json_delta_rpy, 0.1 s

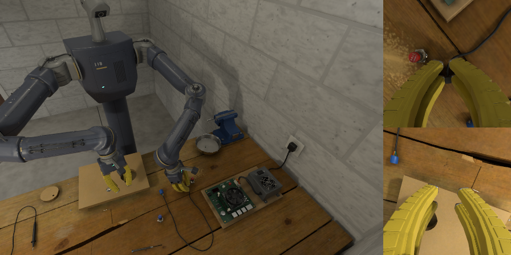R 590 -211 115, 28 1 -96, -3 -100 -2, 30. L 703 37 7, 25 24 -94, 71 -70 0, 8. Camera 1117 -296 871, -57 48 -67, 62 79 4

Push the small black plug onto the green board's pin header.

{"right": {"grip": 0.26}, "left": {"position": {"x": 2.5, "y": -0.4, "z": 4.2}, "rotation": {"roll": 0.0, "pitch": 0.4, "yaw": -1.0}, "grip": 0.00}}
